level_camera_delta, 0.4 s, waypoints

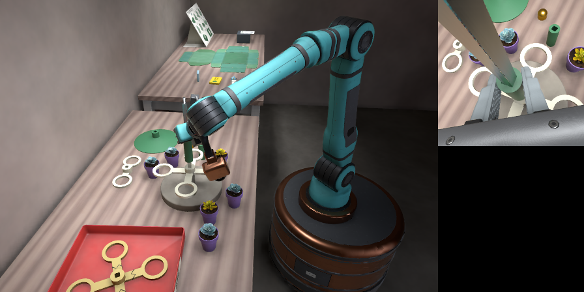R -110 528 830, -33 70 63, 88 0 47, 26. Base. Camera 747, -1 56 83, 100 1 0

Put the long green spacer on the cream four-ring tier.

R500528500499500500494 B500500500
